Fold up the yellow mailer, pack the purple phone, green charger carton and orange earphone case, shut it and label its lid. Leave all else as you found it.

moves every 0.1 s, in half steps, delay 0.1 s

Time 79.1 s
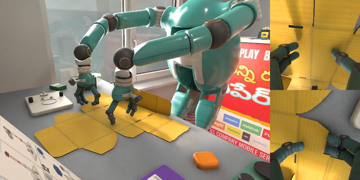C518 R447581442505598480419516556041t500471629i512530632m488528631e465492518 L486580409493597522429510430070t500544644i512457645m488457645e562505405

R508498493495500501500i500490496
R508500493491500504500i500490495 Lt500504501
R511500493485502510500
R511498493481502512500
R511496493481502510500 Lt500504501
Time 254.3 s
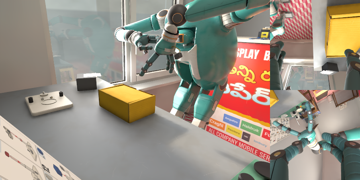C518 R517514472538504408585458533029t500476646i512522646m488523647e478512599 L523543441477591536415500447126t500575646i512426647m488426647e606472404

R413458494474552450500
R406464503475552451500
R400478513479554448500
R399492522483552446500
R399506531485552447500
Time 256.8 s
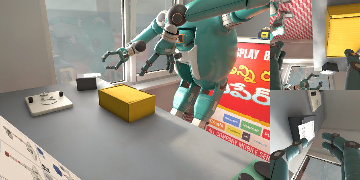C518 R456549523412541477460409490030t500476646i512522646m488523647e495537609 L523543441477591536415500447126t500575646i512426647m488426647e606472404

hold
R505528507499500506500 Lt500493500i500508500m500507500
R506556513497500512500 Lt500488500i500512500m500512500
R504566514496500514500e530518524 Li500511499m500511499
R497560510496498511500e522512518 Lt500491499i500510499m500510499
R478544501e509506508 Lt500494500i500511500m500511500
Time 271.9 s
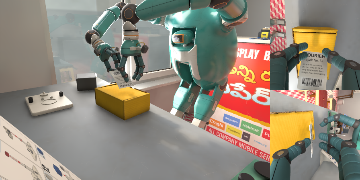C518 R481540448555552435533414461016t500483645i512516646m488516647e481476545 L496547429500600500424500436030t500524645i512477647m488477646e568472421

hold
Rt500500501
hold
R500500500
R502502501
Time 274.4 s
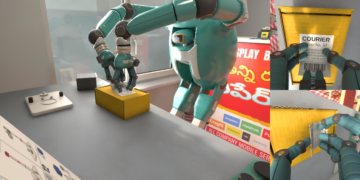C518 R480554447544577453553436444016t500483646i512516646m488516647e488478533 L488561438500600499424500436029t500524645i512477647m488477646e559481428

hold
L501512503t500501501
Rt500501499
R497498501
Lm500501501
Lt500502502
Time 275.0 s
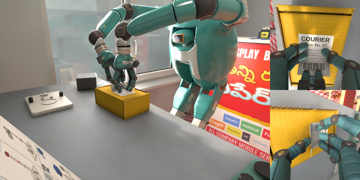C518 R480555447544577453553436444016t500482646i512516646m488516647e488479533 L488562438499600499424499435029t500523645i512477647m488476646e559482428

Rt500494499i500508500m500508500
Rt500484498i500515500m500515500 Lt500503502
Rt500483498m500513500 Lm500501500
Rt500487498 L502512501501500498500t500503501
hold
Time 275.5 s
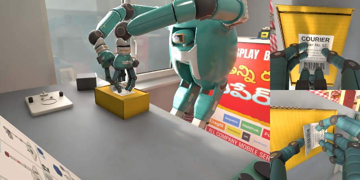C518 R480554447544577453553436444047t500465644i512530646m488529647e488479533 L488562439499600499424499435028t500523646i512477647m488477647e559481428

Rt500501501 Lt500504501
Rt500505501
Rt500505501
Rt500503501
Lt500504501
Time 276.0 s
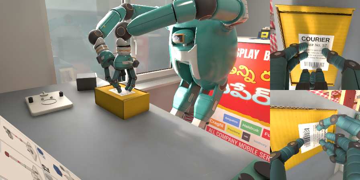C518 R480554448544577453553436444046t500468645i512531646m488530647e488478533 L488562439499600499424499435029t500523645i512477647m488477647e559482428

hold
hold
R492492507
R483484518 Lt500505502
R471472534
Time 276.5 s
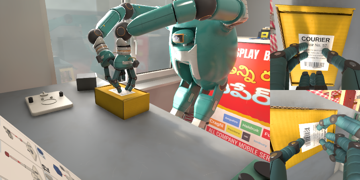C518 R478552449544577453553436444045t500468646i512531646m488530647e487477535 L488562439499600499424499435029t500523645i512477647m488478647e559482428

R461462547499502497500
R456454555496504495500 Lm500499499
R456452560496504495500 L503508499m500499500
R458452561496504495500 L499492502
R459452559496504495500e476478565 L495478504
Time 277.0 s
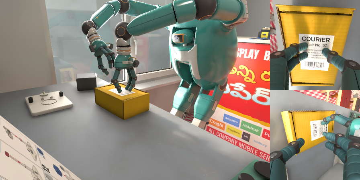C518 R467540464545574449549432445045t500468646i512531646m488530647e480467550 L488561439499600499424499435032t500526647i512477647m488477647e559481428

R456452560496504495500e481482561 L487484511t500501500
R461456556496504495500 L481504517t500497499
R478472534 L486520513
R493490512499500497500 L495522504t500497499
L501514498
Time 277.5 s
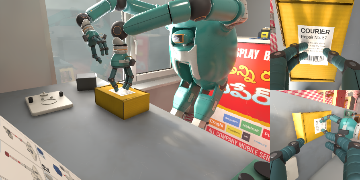C518 R459531476546571446546429446045t500468646i512531646m488530647e477463561 L485562442500600499424499435030t500525646i512477647m488476647e556483432

L502506501
L502492501
R498502499 L498478503
L486476515
L480490526
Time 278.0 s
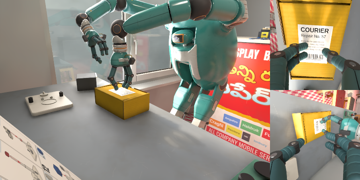C518 R459531475546571446546429446045t500468646i512531646m488530647e477464561 L483558443500600500424499435030t500524646i512477647m488476647e555481433

L480508526
L484518519
L493524508
L499522502
L500512500
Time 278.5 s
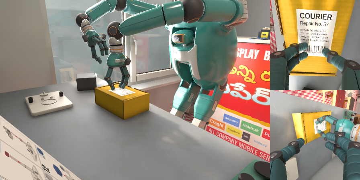C518 R459531475546571446546429446045t500468646i512531646m488530647e477464561 L480562447500600499424499435029t500523645i512477647m488476647e551484437

L502504501
L502486501
L502470501
L500472500
hold
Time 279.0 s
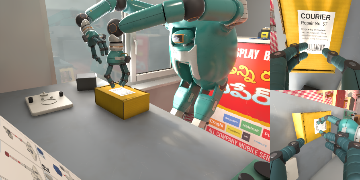C518 R459531475546571446545429446045t500468646i512531646m488530647e477464561 L480557447500600500424499435030t500524646i512477647m488476647e552481436

L500500500
hold
L501502498t500496500i500504500m500505500
L506512494t500495500i500505500
L510524487t500495500i500505500m500506500
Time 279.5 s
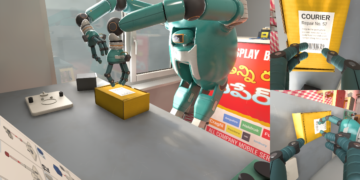C518 R459531475546571446545429446045t500468646i512531646m488530647e477464561 L481558447500600500424500435024t500521646i512480647m488480647e552482436

L508526491t500495500i500505500m500506500
L502522497t500497499i500503499m500503499
L499512502t500489496i500508497m500508497
L501506503t500498499i500502499m500503499
L504488498t500494498i500505499m500506499
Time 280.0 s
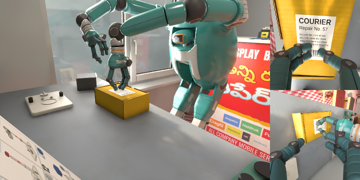C518 R459531475546571446545429446045t500468646i512531646m488530647e477464561 L481562445500600499424499435007t500512643i512487645m488488645e553484435

L507470492t500495499i500505499m500505499
L516474481
L526492471t500506503i500496502m500495502
L527510469
L520518474
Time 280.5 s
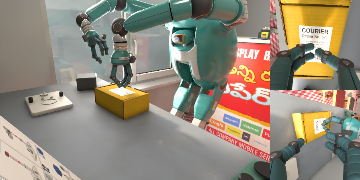C518 R459531475546571446545429446045t500468646i512531646m488530647e477464561 L486559440500600500424500435008t500513645i512488646m488488646e557481430

L511522485
L503520495
L500512500
L501506503
L501488503
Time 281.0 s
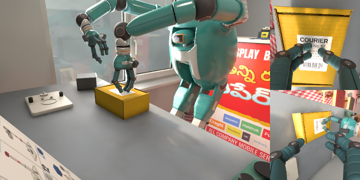C518 R459531476546571446545429446045t500468646i512531646m488530647e477464561 L488562438499600499424499435012t500515645i512486647m488486647e559482428

L501472503
L500474500
hold
L500500500
hold
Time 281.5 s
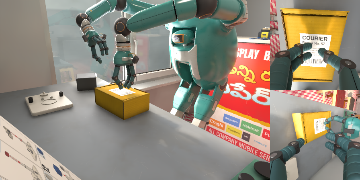C518 R459531475546571446545429446045t500468646i512531646m488530647e477464561 L488558438500600500424500435012t500516645i512486647m488486647e559480428

L501500498t500504500i500496500m500496500
L513506486t500508500i500492500m500492500
L522514474t500507500
L517524480
L506526494
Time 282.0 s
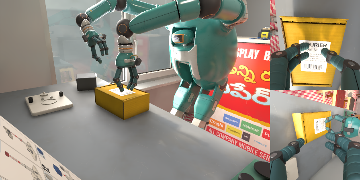C518 R459531475546571446545429446045t500468646i512531646m488530647e477464561 L491561434500600500424500435027t500523646i512479647m488479647e562481425

L500516500
hold
hold
hold
L509472496505500503500t500511501i500492500m500491500e518476485
L521436487510500506500t500516501i500489500m500487500
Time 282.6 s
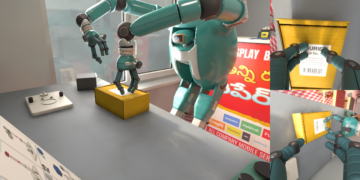C518 R459531475546571446545429446045t500468646i512531646m488530647e477464561 L492560434499600501424499435031t500525645i512476647m488476647e563480424

L539426472513500510500t500511500m500490500
L556442463513500510500t500504500m500496500
L565456457511500509500t500499500
L568460454509500508500
L571464453510500506500
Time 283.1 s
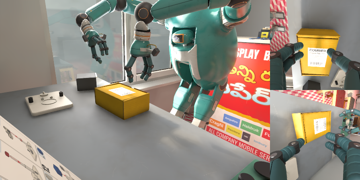C518 R459531475546571446545429446045t500468646i512531646m488530647e477464561 L506544424489599511424499435050t500534646i512467647m488467647e585471411

L571462453512502507500
L571462453511502509500
L564466458509500508500
L538480474
L512494491503500499500
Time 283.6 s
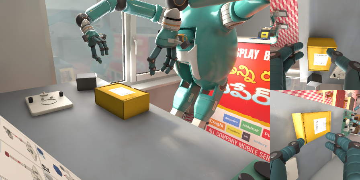C518 R459531475546571446546429446045t500468646i512531646m488530647e477464561 L523535413483597519424499435050t500534646i512467647m488467647e607468405

hold
hold
hold
hold
hold
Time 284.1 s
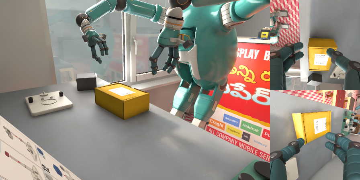C518 R459531475546571446545429446045t500468646i512531646m488530647e477464561 L523535413483597520424500435050t500534646i512467647m488467647e606468405

hold
hold
hold
hold
hold
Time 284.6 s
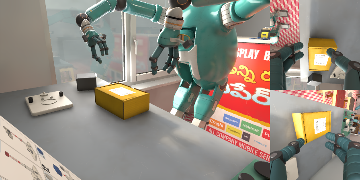C518 R459531475546571446545429446045t500468646i512531646m488530647e477464561 L523535413483597520424500435050t500534646i512467647m488467647e606468405

done
